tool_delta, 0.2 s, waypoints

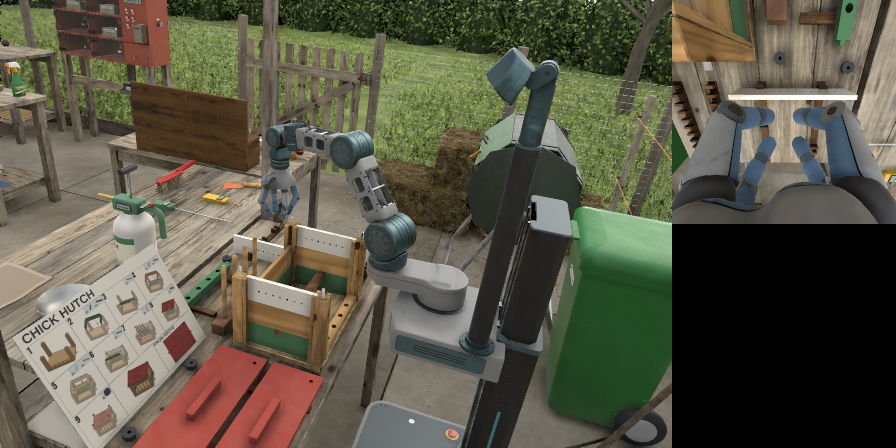R -134 745 1533, 1 100 0, -43 1 90, 41, tips 0 -30 157, 30 0 158, 0 30 158, -30 0 158. Base. Camera 950, 4 45 89, 100 -8 0

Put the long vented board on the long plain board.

R506521516499501500499t500500500i501500500m500500500r499500499 B501500500
